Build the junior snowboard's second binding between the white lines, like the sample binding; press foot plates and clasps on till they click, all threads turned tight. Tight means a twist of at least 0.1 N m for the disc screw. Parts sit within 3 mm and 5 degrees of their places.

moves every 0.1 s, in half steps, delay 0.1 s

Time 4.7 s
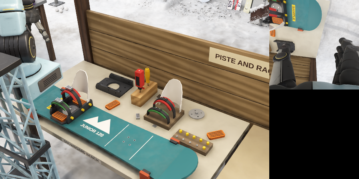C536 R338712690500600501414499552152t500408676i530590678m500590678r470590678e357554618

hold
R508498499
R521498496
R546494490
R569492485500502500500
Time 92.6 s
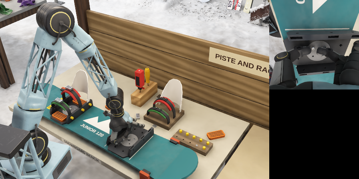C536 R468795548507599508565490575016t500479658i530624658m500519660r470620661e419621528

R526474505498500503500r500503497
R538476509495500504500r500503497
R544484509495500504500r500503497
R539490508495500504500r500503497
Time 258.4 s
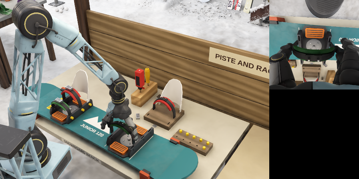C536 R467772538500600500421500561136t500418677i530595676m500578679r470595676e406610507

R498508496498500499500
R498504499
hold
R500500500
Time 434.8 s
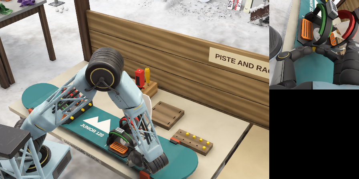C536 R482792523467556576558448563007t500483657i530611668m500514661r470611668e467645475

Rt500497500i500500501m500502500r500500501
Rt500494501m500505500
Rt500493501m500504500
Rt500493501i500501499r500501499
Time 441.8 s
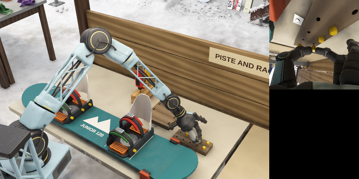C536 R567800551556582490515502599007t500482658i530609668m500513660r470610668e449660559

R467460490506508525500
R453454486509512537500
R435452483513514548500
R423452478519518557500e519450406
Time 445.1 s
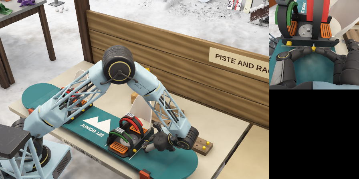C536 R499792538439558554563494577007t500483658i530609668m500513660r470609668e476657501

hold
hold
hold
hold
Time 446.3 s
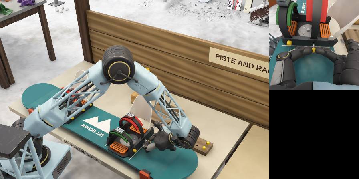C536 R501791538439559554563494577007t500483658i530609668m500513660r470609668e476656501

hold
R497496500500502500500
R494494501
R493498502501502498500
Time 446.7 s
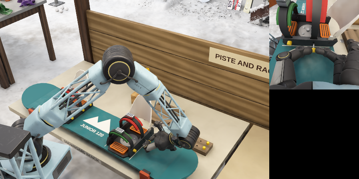C536 R500790538440558554564494577007t500483658i530609668m500513660r470609668e475656501

R494502505
R495504504500502500500
R495504504
R495504504
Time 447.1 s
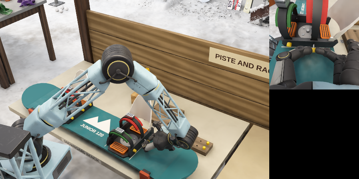C536 R499791538441558555565494576007t500483658i530609668m500513660r470609668e475655501

R495502504
R496500502
R496498502
hold
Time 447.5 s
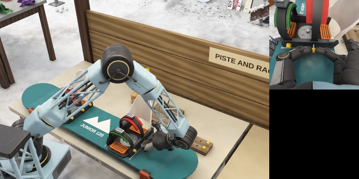C536 R498791539441559555565494576007t500483658i530609668m500513660r470609668e475655501

hold
Rt500503498m500497499
R500500500
R499500502
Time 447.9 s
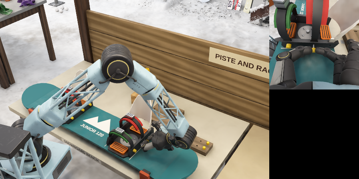C536 R498791539441559555565494576007t500483658i530609668m500513660r470609668e475655501

R496500502
R494500505
R491500508
R488498509
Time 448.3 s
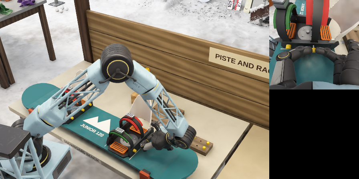C536 R497791540441559555565494576007t500483658i530609668m500513661r470609668e474655501

R489498507
R494500505
hold
R499500502
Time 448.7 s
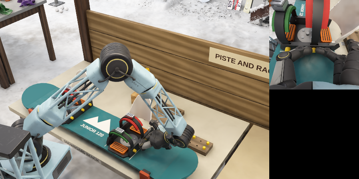C536 R496791541441559555565494576007t500483657i530609668m500513661r470609668e474654502

hold
hold
Rt500502499
Rt500501500m500499500
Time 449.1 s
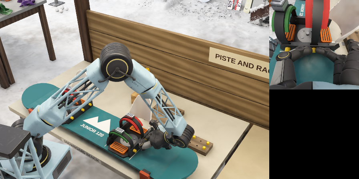C536 R496791541441559555565494576007t500483657i530609668m500513661r470609668e474654502

Rt500499500m500501500
hold
Rt500498500m500502500
Rt500498500
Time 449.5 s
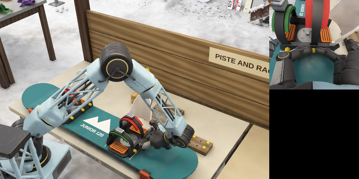C536 R496791541441559555565494576008t500483657i530609668m500514661r470609668e474654502

Rt500495500m500504500
Rt500491501i500505497m500507500r500505497
Rt500491501i500510493m500506499r500510493
Rt500492501i500511492r500511492
R497500500t500494501i500510492r500510493
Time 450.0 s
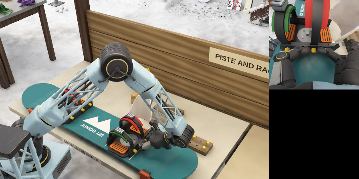C536 R496791541441559555565494576020t500477657i530613666m500520661r470614666e474654502

Ri500507495r500507495
hold
R502500497i500502498
R511500493t500498502r500501499
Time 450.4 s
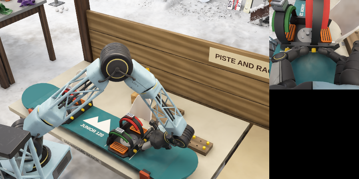C536 R496791541441559555565494576025t500473657i530624658m500521660r470624658e474654502

R521502493t500501501
R525506497t500504500
R527510508t500505500
R525514517
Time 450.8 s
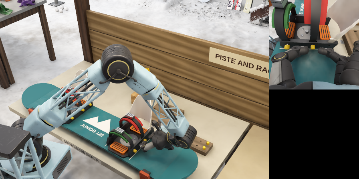C536 R499792540441559555565494576026t500472658i530624657m500521660r470623658e475656501

R518512519t500502500
R506506515
R498500509
hold
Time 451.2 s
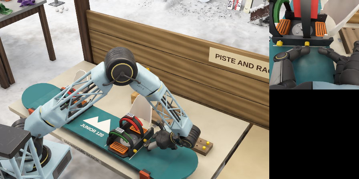C536 R503794543440558555565494576023t500476658i530624657m500521660r470623658e477659503

R498500503
hold
hold
hold
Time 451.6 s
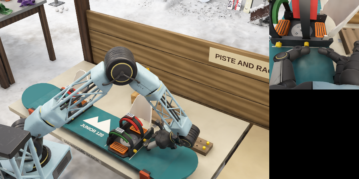C536 R502794544441559555565494576022t500476658i530624657m500521660r470623658e477659503

R501496498
R505494496
R515488497496500495500
R526484500491500488500t500501500m500498500
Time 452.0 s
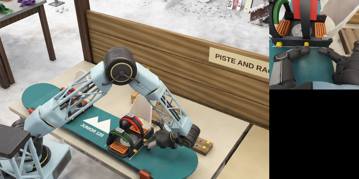C536 R503793544441559555565494576022t500476658i530624657m500521660r470623658e477659503

R540478503482502478500r500501499
R552480508473504469500t500502499i500497503m500497499r500499501e453452544
R565484515465504460500t500503500i500501500m500499500r500502498
R571490522459504455500t500501499i500499501m500498499r500501499
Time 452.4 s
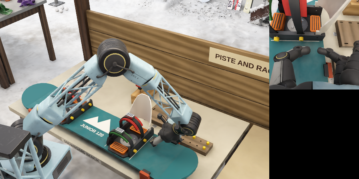C536 R512790544453575547565494576019t500477658i530623658m500519660r470622659e471652507

R577494524452506450500t500501500i500501499m500500501r500502498e434456573
R579498526451506449500m500499500e441462560
R579500526449506448500t500501500m500500501r500503497e450476558
R580504527448506450500e458492571
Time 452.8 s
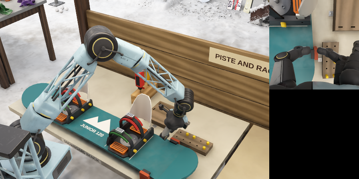C536 R528789548482596521567496575017t500478658i530624657m500519660r470622660e459644520

R579508528450508451500r500504496e463512590
R576514529451508452500e467532608
R574520525452508455500e471552622
R573524526450508456500e476574633
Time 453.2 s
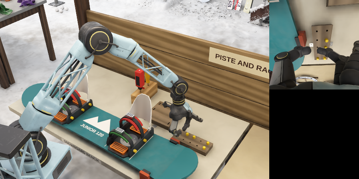C536 R543791552510599492570499572017t500479658i530624657m500519660r470622659e453646536

R564526525454508462500e476586628
R551528519462506468500e474590619
R535522510474504478500e476574590
R521516506484502485500e482550559
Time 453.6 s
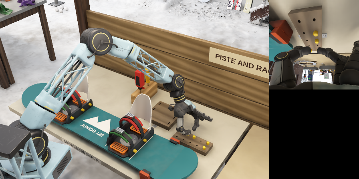C536 R557796557533586461574502567017t500479658i530624657m500519660r470622659e449661559

R509510502
R503508500495498496500
hold
hold
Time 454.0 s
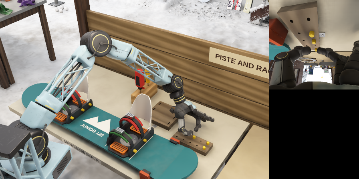C536 R559798557537582456574502567017t500479658i530624657m500519660r470622659e447668567

R500500500
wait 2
R500506500
R499516502
R499526502502502501500
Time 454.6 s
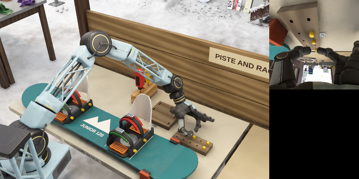C536 R559798557537582456574502567017t500479658i530624657m500519660r470622659e447668567

R499530502
R501524498
R500514500
R500506500
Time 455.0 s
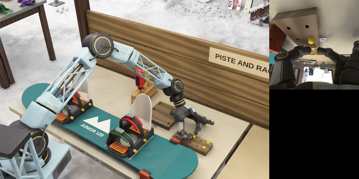C536 R559804557536582456575502566017t500479658i530624657m500519660r470622659e448672568

hold
Rt500501500m500499500r500503497
Rt500504500m500495500
Rt500505500
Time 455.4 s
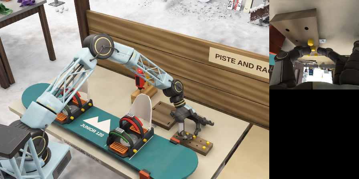C536 R559804557537582457575502566017t500479658i530624657m500519660r470622660e449672568

Rm500495500
Rt500504500m500494500
Rt500499500m500495500
Rt500500499m500498498r500503497
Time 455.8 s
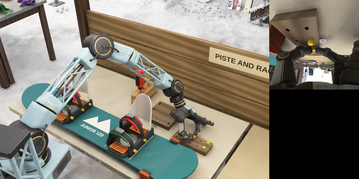C536 R559804557537582457575502566008t500483658i530624657m500514661r470621660e449672568

Rt500501498i500494505m500497497r500500499
Rt500504498i500493506m500497498r500498502
Ri500492506r500498502
Ri500492506r500499501
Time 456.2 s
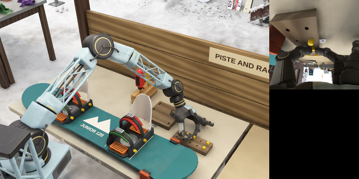C536 R559804557537582457575502566007t500482658i530620660m500512660r470618663e449672568

R500498500t500503499i500493505
R500496500i500494504r500499501
R500492500
R500488500
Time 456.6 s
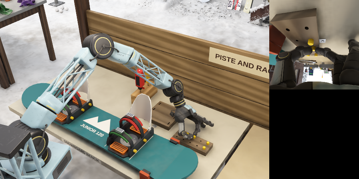C536 R559804557537582457575502566007t500483658i530612666m500513661r470617664e448672568

R500488500i500498501r500499501
R500490500
hold
hold
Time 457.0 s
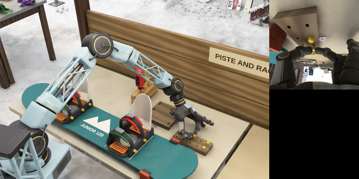C536 R559802557537582457575502566007t500483658i530609668m500513661r470616665e448671568

hold
R500496500
R498490499
R491478498506498505500
R481470495514498511500
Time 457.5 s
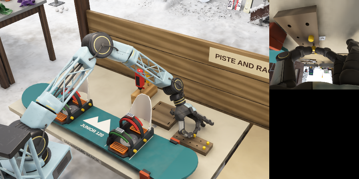C536 R559801557537582457575502566007t500483658i530609668m500513661r470615665e448670567

R469460488526498522500e513424421
R455458486534496531500e519418401
R445460483542494540500e525420383
R438464482547494547500e532432378
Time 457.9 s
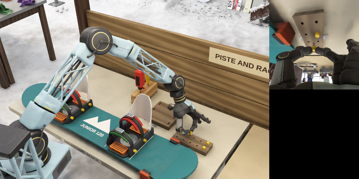C536 R553794556526592470573501568007t500483658i530609668m500513661r470615665e450657554

R435470480551494552500e536452381
R431474482552494553500e541476398
R431480482552494553500e544498417
R434482484551492555500e553514425
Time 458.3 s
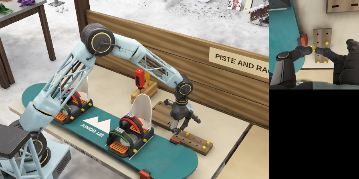C536 R539788553495600502569502572007t500483658i530609668m500513661r470615665e455646533

R434486484550492556500e565530419
R432488483550494556500
R432496483548494555500
R437502487544494551500
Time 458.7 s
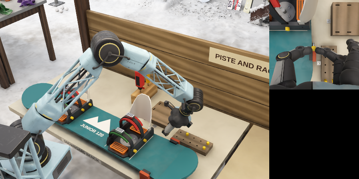C536 R525785550460586532564502577007t500483658i530609668m500513661r470615665e466650517

R448512492533494543500
R460520497524496531500
R472524501515498519500
R483524502507500511500
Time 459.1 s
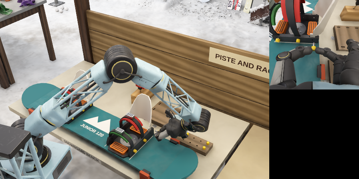C536 R514786548437562547560501580007t500483658i530609668m500513661r470615665e477661507

R492518504
R495510504
R499504502
hold
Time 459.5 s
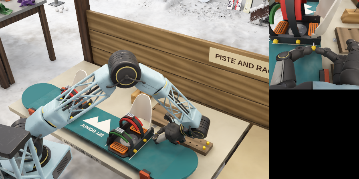C536 R511790549434557548560501580007t500483658i530609668m500513661r470615665e480665506

hold
R497500500
R496500502500500497500
R494502505496500495500
R492502507
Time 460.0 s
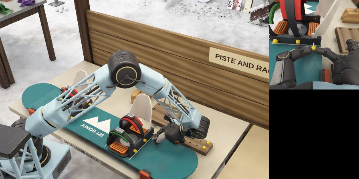C536 R511790549434558549560501580007t500483658i530609668m500513661r470615665e480664506

R492504507497500498500
R494506505
R494504505
R495504504
